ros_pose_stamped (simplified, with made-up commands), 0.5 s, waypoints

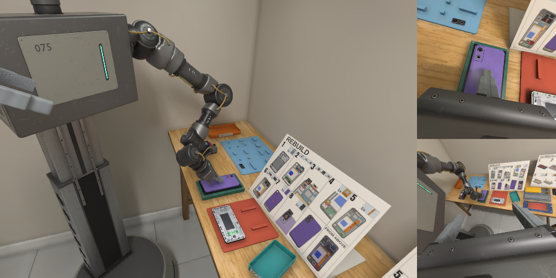R 368 -168 590, 10 81 -57, 99 -14 -3, 110. L 348 386 47, 36 57 -74, 84 -54 0, 0. Base. Camera 805 -266 719, -54 67 -51, 77 64 2
right_pose: {position: {x: 0.3676, y: -0.1684, z: 0.5905}, orientation: {x: -0.675, y: -0.575, z: -0.341, w: 0.312}}
right_gripper: {position: 0.1100}
left_pose: {position: {x: 0.3481, y: 0.3857, z: 0.0471}, orientation: {x: -0.817, y: -0.450, z: -0.317, w: 0.172}}
left_gripper: {position: 0.0000}
base: {forward: 0.0000, left: 0.0000, turn_left: 0.000}

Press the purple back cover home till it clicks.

right_pose: {position: {x: 0.3682, y: -0.1682, z: 0.5904}, orientation: {x: -0.675, y: -0.575, z: -0.341, w: 0.311}}
left_pose: {position: {x: 0.3479, y: 0.3865, z: 0.0402}, orientation: {x: -0.820, y: -0.449, z: -0.313, w: 0.169}}
base: {forward: 0.0000, left: 0.0000, turn_left: -0.001}
